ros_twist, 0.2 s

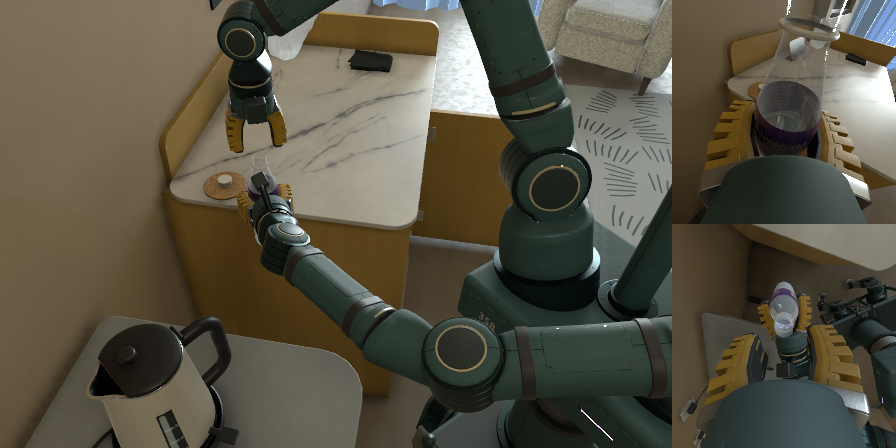R 360 -540 286, 0 0 -100, -94 34 0, 48. L 359 -545 150, -29 -93 -25, -95 30 0, 51. Camera 690 186 849, -40 -59 -70, -83 56 0

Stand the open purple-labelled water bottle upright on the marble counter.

right_twist: {linear: {x: -0.003, y: 0.005, z: -0.060}, angular: {x: 0.00, y: 0.00, z: 0.00}}
right_gripper: {position: 0.047}
left_twist: {linear: {x: 0.000, y: 0.000, z: 0.000}, angular: {x: 0.00, y: 0.00, z: 0.00}}
left_gripper: {position: 0.042}
